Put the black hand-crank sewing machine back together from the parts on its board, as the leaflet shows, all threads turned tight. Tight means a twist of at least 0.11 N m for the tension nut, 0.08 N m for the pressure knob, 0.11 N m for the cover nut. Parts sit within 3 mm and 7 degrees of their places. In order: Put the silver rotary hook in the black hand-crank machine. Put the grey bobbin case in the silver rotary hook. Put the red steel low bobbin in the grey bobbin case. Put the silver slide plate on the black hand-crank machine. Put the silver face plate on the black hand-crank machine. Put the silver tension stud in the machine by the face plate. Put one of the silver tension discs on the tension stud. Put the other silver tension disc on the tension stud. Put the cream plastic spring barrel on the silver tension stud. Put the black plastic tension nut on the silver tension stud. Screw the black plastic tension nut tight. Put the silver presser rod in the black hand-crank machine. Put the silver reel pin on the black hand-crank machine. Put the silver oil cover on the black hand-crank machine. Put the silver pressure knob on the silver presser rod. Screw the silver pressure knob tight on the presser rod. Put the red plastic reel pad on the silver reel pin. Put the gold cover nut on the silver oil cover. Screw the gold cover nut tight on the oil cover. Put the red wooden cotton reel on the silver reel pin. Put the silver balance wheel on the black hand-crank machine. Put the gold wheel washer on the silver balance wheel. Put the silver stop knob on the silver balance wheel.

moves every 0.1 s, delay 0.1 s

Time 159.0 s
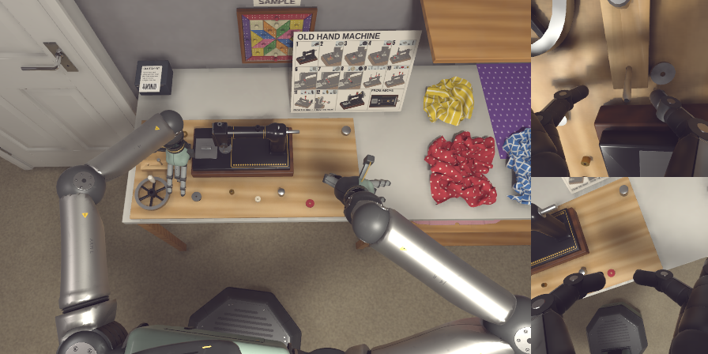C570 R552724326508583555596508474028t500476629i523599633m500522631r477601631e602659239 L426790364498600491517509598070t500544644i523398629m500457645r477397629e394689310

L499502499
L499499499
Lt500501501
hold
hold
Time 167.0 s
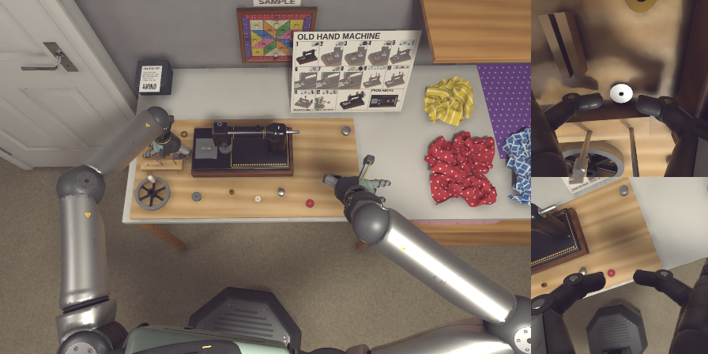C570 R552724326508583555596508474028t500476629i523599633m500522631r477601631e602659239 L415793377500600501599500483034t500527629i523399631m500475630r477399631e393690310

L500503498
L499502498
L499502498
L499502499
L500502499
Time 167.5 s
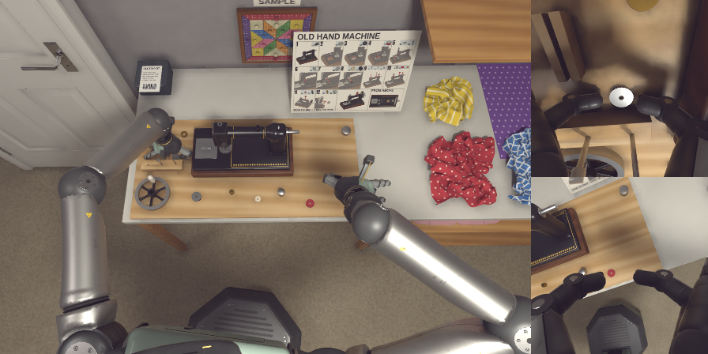C570 R552724326508583555596508474028t500476629i523599633m500522631r477601631e602659239 L415795377500600501599500483034t500527629i523399631m500475630r477399631e393691311

L500502499
L500502498
L500499498
hold
L499499499
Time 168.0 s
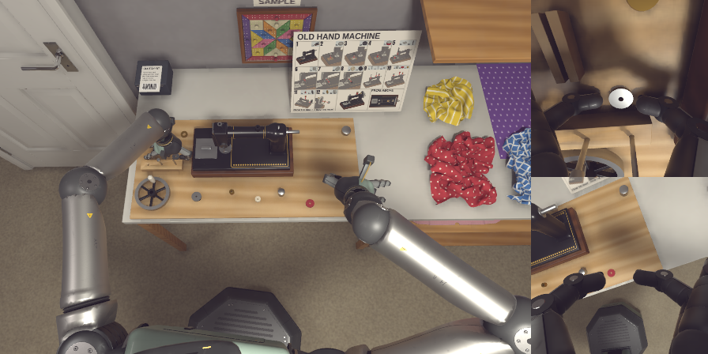C570 R552724326508583555596508474028t500476629i523599633m500522631r477601631e602659239 L415795377500600501599500483034t500527629i523399631m500475630r477399631e394692311

hold
hold
hold
hold
hold
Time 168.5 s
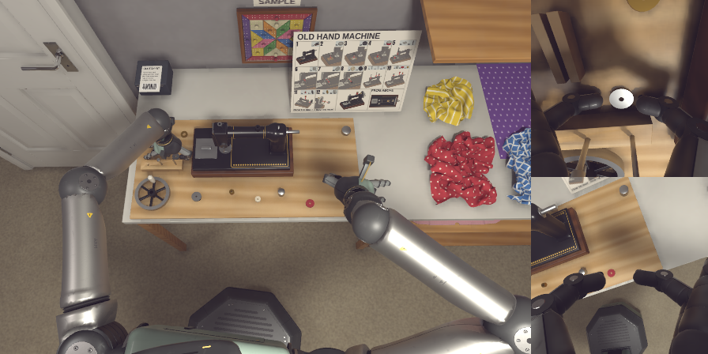C570 R552724326508583555596508474028t500476629i523599633m500522631r477601631e602659239 L415795377500600501599500483034t500527629i523399631m500475630r477399631e394692311

Lt500498500i500498498m500502500r500498498
Lt500495500m500505500
L500501499
Li500498498m500505500r500498498
Lt500497500m500505500
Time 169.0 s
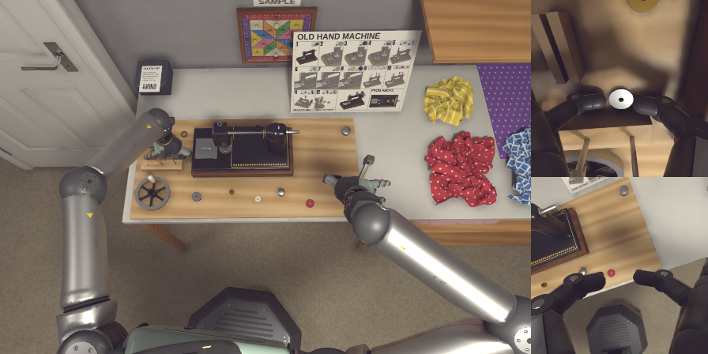C570 R552724326508583555596508474028t500476629i523599633m500522631r477601631e602659239 L415795377500600501599500483027t500523629i523399631m500479630r477399631e394692311

Lm500505500
Lt500497500m500505500
Lt500496500m500505500
Lt500501500m500501500
Lt500499499i500499499m500503498r500499499
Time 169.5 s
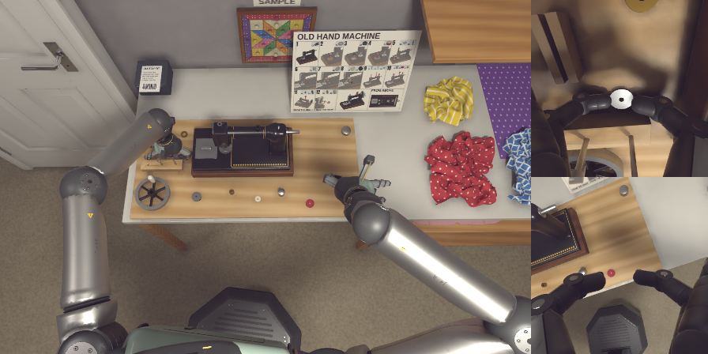C570 R552724326508583555596508474028t500476629i523599633m500522631r477601631e602659239 L415795377500600501599500483020t500522629i523399631m500484631r477400631e394692311

Lt500498498i500501501m500505497r500501501
L499501498i500503502m500504498r500503502
Lt500496499i500504503m500505498r500504503
hold
Li500506505r500506505
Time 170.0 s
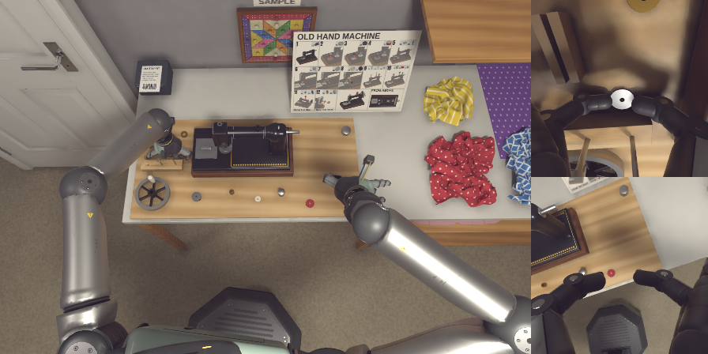C570 R552724326508583555596508474028t500476629i523599633m500522631r477601631e602659239 L415795377499600501599501483019t500522628i523401632m500485630r477401632e394692311

Li500506505r500506505
hold
Li500504503r500503503
hold
hold
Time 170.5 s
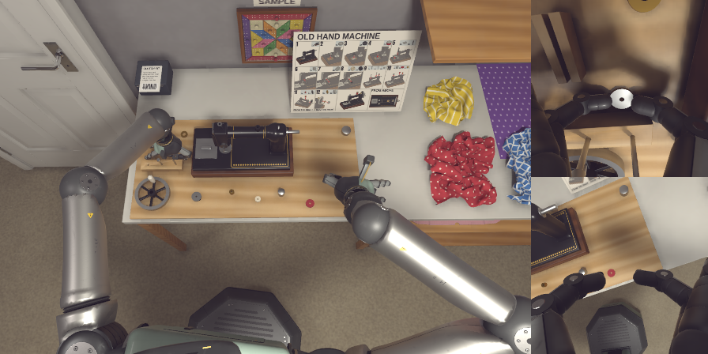C570 R552724326508583555596508474028t500476629i523599633m500522631r477601631e602659239 L415795377499600501599502483019t500521629i523402634m500485630r477403634e394692311

hold
Li500505503
hold
L500496499500500499500i500506504
L500490499500500498500
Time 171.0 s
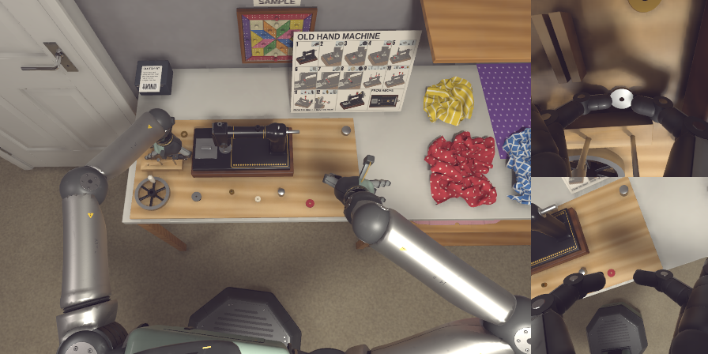C570 R552724326508583555596508474028t500476629i523599633m500522631r477601631e602659239 L415795377498600501599502483019t500521629i523404634m500485630r477403634e394692311

L500484498t500496499i500506504m500506498r500502501
L499479498t500495498i500507504m500507497r500501501
L500474499t500494498i500507504m500508497r500501501
L499472499t500494497i500507504m500509496r500501501
L499475499502499500500
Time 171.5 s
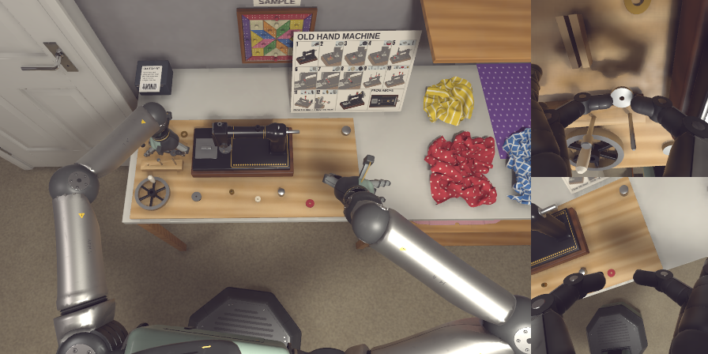C570 R552724326508583555596508474028t500476629i523599633m500522631r477601631e602659239 L415785377500600501599500483018t500521629i523414641m500485630r477409638e392686310

L499485497509499501500i500506503r500502501
L500493497516498501500
L501494497520497500500i500504502
L502493497522497500500
L505492497523497500500e467508485
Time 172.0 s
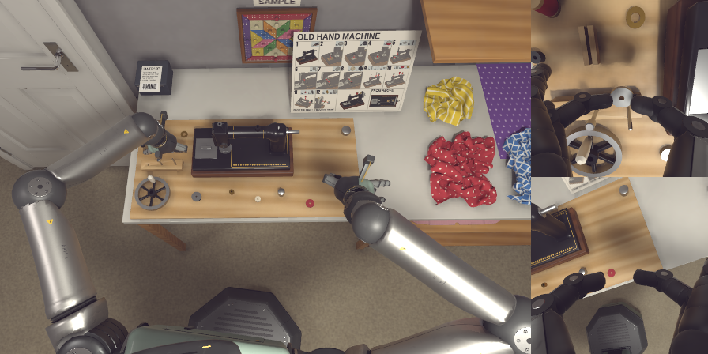C570 R552724326508583555596508474028t500476629i523599633m500522631r477601631e602659239 L415778377498597525599505487018t500521629i523421644m500485631r477415642e378679304

L506491498523497500500
L507490498523497500500
L508488498523498500500
L509485497523498499500
L509483495523498498500
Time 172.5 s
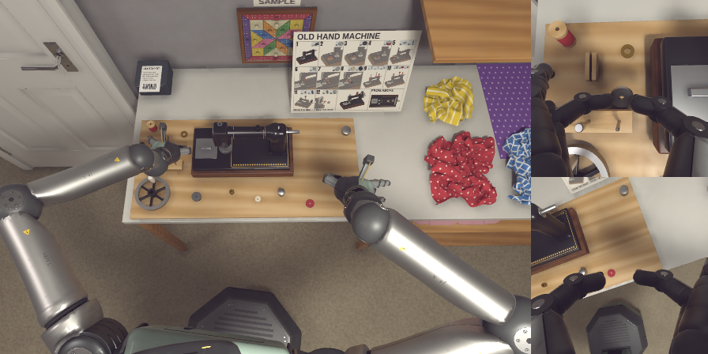C570 R552724326508583555596508474028t500476629i523599633m500522631r477601631e602659239 L419773377497578563599509495017t500521629i523422645m500485631r477415643e364682297

L510484491523499496500
L516485486523500496500e495504497
L528488480523499496500e512504509
L541490475523499497500e527510521
L551494471522499498500e540521528
